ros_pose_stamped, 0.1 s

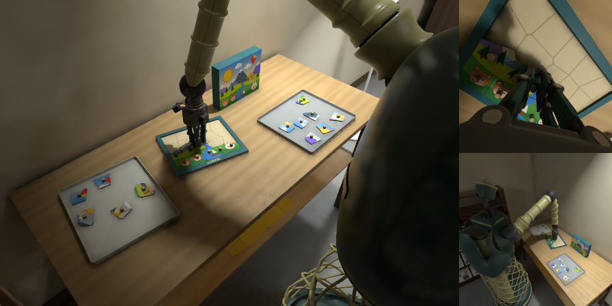R 669 -398 39, 0 0 -100, -33 -94 0, 16. Base. Camera 307 462 859, 19 -69 -69, -96 -27 0
pose: {position: {x: 0.6686, y: -0.3984, z: 0.0390}, orientation: {x: 0.986, y: -0.169, z: -0.002, w: 0.001}}
gripper: {position: 0.0155}
base: {forward: 0.0000, left: 0.0000, turn_left: 0.000}

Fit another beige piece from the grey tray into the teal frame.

pose: {position: {x: 0.6688, y: -0.3988, z: 0.0386}, orientation: {x: 0.986, y: -0.169, z: -0.001, w: 0.001}}
gripper: {position: 0.0219}
base: {forward: 0.0001, left: 0.0000, turn_left: 0.000}
